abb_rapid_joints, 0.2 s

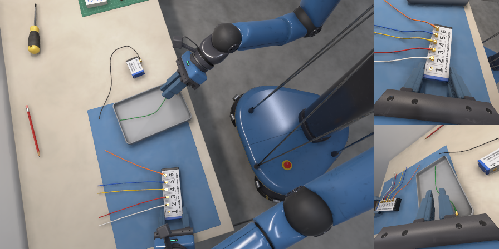R joints -10 -6 124 3 -61 -158, 553 -121 72, 81 19 -55, -2 -94 -35, 15. L joints 15 45 44 42 -107 71, 632 211 20, -13 -70 -71, -98 19 0, 50. Torso joints 585. Camera 588 222 840, -8 -29 -96, -96 29 -1
T_ROB_R: MoveAbsJ [-10.2,-6.2,123.5,2.9,-61.2,-158.2], vmax, fine, tool0;
T_ROB_R: g_MoveTo 14.8;
T_ROB_L: MoveAbsJ [14.6,45.3,44.0,42.1,-107.2,70.9], vmax, fine, tool0;
T_ROB_L: g_MoveTo 49.9;
Set_torso [585.2];

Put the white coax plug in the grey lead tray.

T_ROB_R: MoveAbsJ [-16.9,-1.5,121.5,-2.7,-64.1,-155.4], vmax, fine, tool0;
T_ROB_L: MoveAbsJ [14.4,45.1,44.4,41.7,-107.0,71.0], vmax, fine, tool0;
T_ROB_L: g_MoveTo 39.8;
